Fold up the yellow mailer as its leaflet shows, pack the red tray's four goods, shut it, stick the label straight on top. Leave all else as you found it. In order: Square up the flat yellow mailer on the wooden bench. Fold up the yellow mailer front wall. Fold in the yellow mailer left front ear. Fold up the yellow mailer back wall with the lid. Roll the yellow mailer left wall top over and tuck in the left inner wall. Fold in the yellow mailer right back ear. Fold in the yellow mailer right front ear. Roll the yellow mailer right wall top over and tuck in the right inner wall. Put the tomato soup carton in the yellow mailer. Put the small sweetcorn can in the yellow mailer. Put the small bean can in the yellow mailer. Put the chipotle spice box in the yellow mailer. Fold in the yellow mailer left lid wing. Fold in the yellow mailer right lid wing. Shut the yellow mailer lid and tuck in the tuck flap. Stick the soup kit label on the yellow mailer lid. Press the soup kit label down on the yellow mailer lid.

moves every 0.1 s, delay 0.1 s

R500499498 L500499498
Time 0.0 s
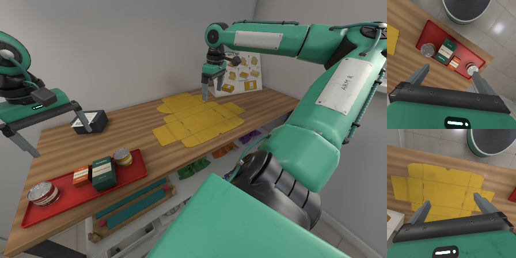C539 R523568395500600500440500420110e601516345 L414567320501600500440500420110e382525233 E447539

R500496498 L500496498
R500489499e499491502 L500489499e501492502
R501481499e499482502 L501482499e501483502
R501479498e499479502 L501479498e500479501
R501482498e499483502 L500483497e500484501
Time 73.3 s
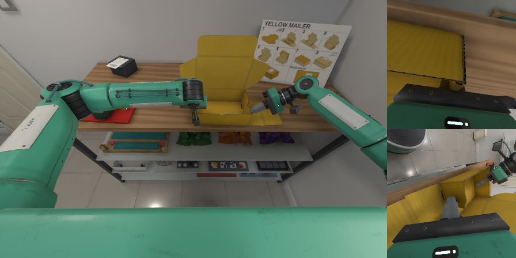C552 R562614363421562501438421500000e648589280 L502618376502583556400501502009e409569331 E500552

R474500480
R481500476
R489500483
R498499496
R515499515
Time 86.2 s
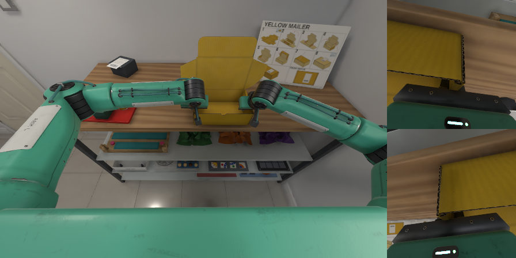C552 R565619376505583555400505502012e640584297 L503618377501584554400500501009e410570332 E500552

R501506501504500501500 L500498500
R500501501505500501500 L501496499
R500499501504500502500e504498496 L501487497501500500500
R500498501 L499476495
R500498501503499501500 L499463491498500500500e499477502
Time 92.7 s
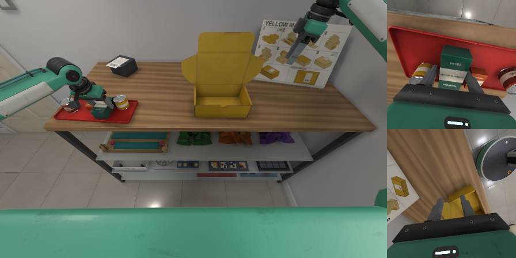C552 R594566387486599500467495406044e635546307 L395615376502597525400500507060e349564279 E500552

L500499499500500500490
L500499499500500500490
L500499499500500500490
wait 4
L500478500
L501457500e502486506
L505447500
L510451499
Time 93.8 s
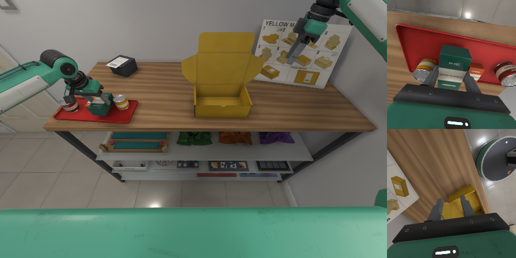C552 R594566386486599500467495406044e635546307 L395607376502597525400500507060e349561279 E500552

L523466500500499500500
L537480502
L549491502
L554496502501499500500e519498530
L557498501e523497533
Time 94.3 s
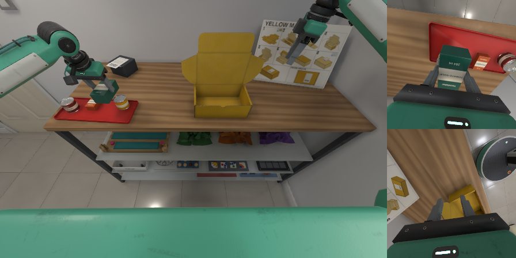C552 R594566387486599500467495406044e635546307 L410592376502597525400500506060e354558289 E500552

L557497501e526499534
L556497501500499500500e529499535
L556497501e531497534
L556498501
L556497501
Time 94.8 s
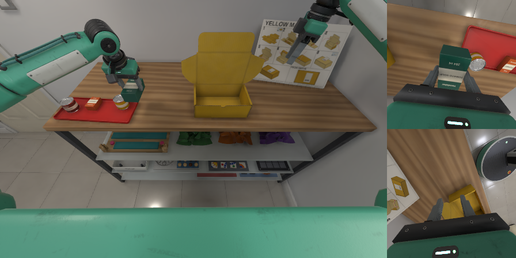C552 R594566386486599500467495406044e635546307 L440591378501597525400500504060e368556306 E500552

L556497501501499499500
L556497502
L556497502501499500500e545495528
L556498501e546496526
L556497501e548497523
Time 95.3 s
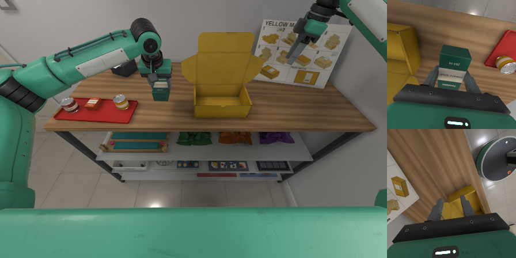C552 R594567386486599500467495406044e635546307 L471591379501597526400500502060e389555323 E500552

L555498501500499499500e548497520
L555497501
L555496501
L555497501501499500500
L555497501
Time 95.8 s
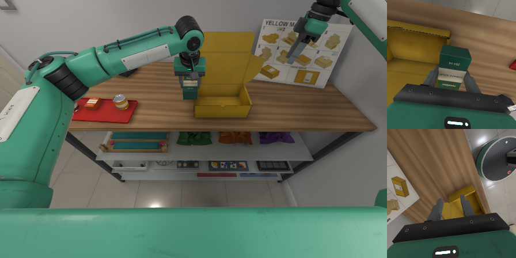C552 R594566386486599500467495406044e635546307 L501591380500597525400500501060e415553333 E500552

L555498501e556495506
L555497502e555494502
L555497502501499499500e558495499
L553498501e560497496
L548502502e555499493
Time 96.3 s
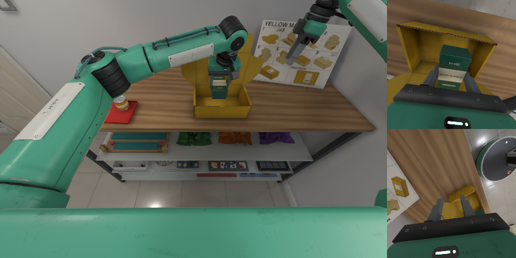C552 R594567386486599500467495406044e635547307 L532591382500597525400500499060e445551336 E500552

L539509504501500500500
L522522508
L507535510
L498539510
L497537507
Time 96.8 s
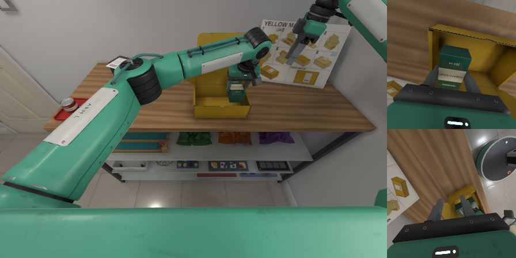C552 R594567386486599500467495406044e634546307 L550601385499597525400500499060e465555332 E500552

L497530503e504515499
L498521500
L498510499
hold
hold
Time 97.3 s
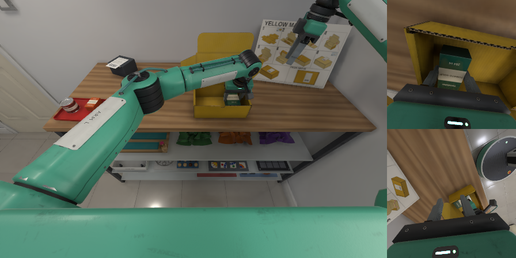C552 R594567386486599500467495406044e634546307 L549616387499597526400500499060e465563332 E500552

hold
hold
hold
L498497499
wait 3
L499499498
L499500498
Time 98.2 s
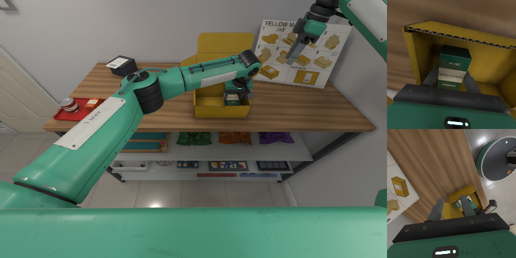C552 R594567386486599500467495406044e634546307 L549615387500597526400500499060e465563332 E500552

hold
L498499499
hold
L498498499500500500510
L499492498500500500508
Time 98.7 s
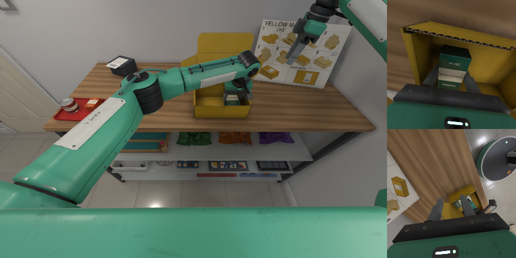C552 R594567386486599500467495406044e634546307 L549616387500597525400500498060e465563332 E500552

L499482497
L499469495
L498460494
Re498502502 L490461493e492479502
L479468493
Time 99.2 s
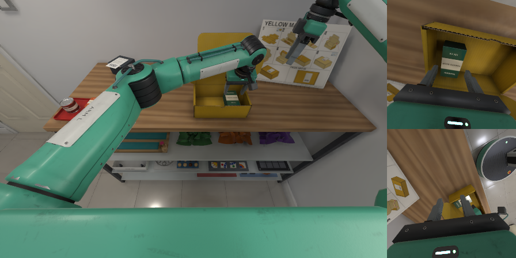C552 R594567386486599500467495406044e634546307 L548602386500597525400500499068e464557333 E500552

L459481494
L441492494
L431499494e433505505
L431500493e435503500
L432499493e436504495
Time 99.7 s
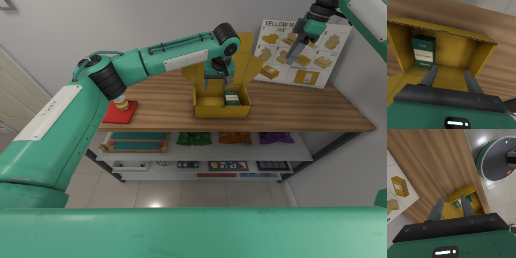C552 R594567386486599500467495406044e635547307 L522595383500597526400501499068e439554336 E500552

L432499493e438506491
L431499494e441505487
L431501494e441504482
L431500494
L431499494
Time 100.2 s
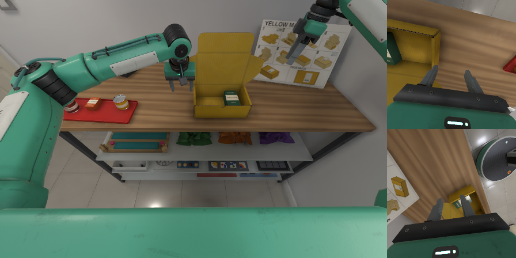C552 R594567386486599500467495406044e635546307 L486595380500597526400500499068e404555330 E500552

L431500496
L432501498499500500505e452502470
L432502500e457501469
L432502501500500501506e459502467
L432502503e464502467
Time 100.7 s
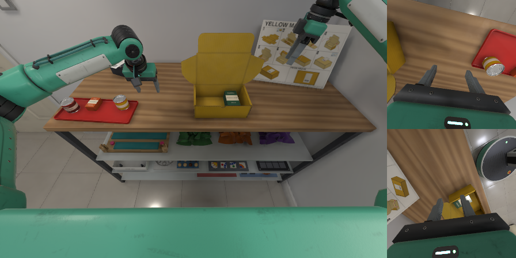C552 R594567386486599500467495406044e635547307 L449595379500597526400501499077e376557314 E500552

L432502504499500500504
L433501505
L438503504
L461501502
L487500500
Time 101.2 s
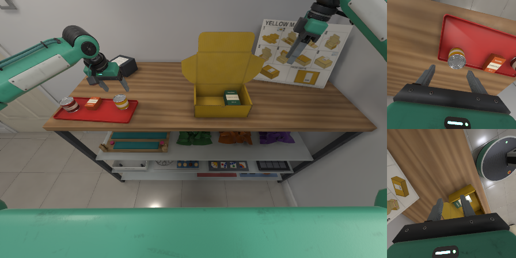C552 R594566386486599500467495406044e635546307 L414596382500597525400501499081e359558296 E500552

hold
hold
hold
hold
hold
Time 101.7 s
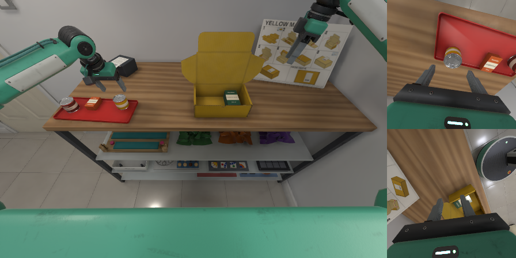C552 R594566386486599500467495406044e635546307 L413596382500597525400500499081e358558294 E500552

L502499499
hold
hold
hold
L499514499
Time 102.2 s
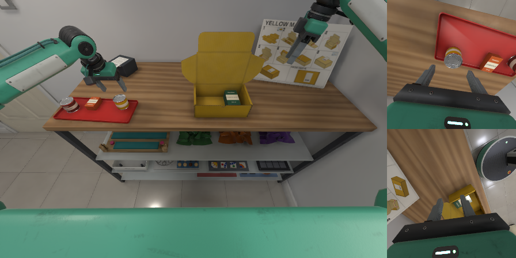C552 R594566386486599500467495406044e635546307 L414596382500597525400500499081e358558295 E500552

L499527500500499500500e501506501
L500530500
L500526500
L500525499
L499521499
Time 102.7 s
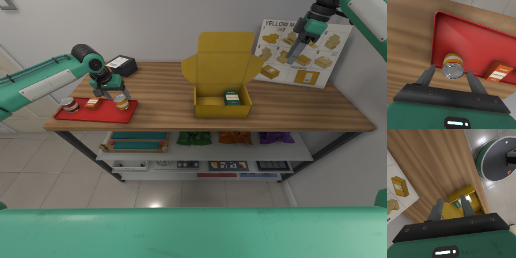C552 R594566386486599500467495406044e635546307 L414610383500597525400500498081e358562294 E500552

L500513499
hold
hold
L500499499501500500460
L500499499501500500460
